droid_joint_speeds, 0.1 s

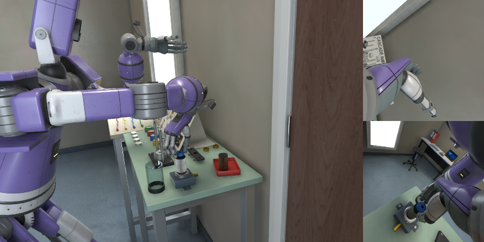R joints 114 -8 -97 57 111 -115 -148, 439 58 120, -1 1 -100, -80 -60 0, 34, tips 15 23 124, 24 72 125, 6 71 125, -10 40 66. L joints 67 48 23 132 35 -97 123, 483 401 498, 94 -33 3, -32 -90 28, 96, tips 15 12 123, 21 -106 124, 4 -106 125, -13 -107 122. Torso joints 421. Base. Camera 442 -757 473, 1 96 -28, 100 -4 -8

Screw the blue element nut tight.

[0.00, -0.02, -0.01, -0.02, -0.04, -0.04, -0.12, 0.65, 0.000, 0.000, 0.000, 0.000, 0.000, 0.000, 0.000, 0.000, 0.000, 0.000, 0.000, 0.000, 0.00, 0.00, -0.01, -0.01, -0.01, 0.01, 0.00, 0.00, 0.000, 0.000, 0.000, 0.000, 0.000, 0.000, 0.000, 0.000, 0.000, 0.000, 0.000, 0.000, 0.000, 0.000, 0.000, 0.00]
